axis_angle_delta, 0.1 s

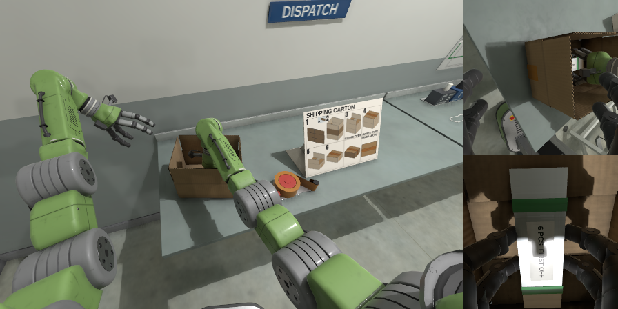R 629 47 44, 0 3 -100, 100 -8 0, 41, tips 18 -28 146, 18 29 146, -18 29 146, -18 -28 146. L 669 304 254, 13 -57 -81, -18 -82 55, 120, tips 18 68 147, 18 -68 147, -18 -68 147, -18 68 146. Base. Camera 119 -3 695, 69 -5 -72, -7 -100 0

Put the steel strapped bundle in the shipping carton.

right position: -0.1 -0.1 -1.3; rotation: -0.10 -0.99 0.08 0.4; gripper: 2.7; thumb: 0.0 2.5 -1.0; index: 0.0 -3.6 -1.5; middle: 0.0 -3.6 -1.5; ring: 0.0 3.5 -1.4
left position: -0.1 0.0 0.1; rotation: 0.41 -0.81 0.41 0.3; gripper: 12.0; thumb: 0.0 0.0 0.0; index: 0.0 0.0 0.0; middle: 0.0 0.0 0.0; ring: 0.0 0.0 0.0
base: 0.0 0.0 0.0
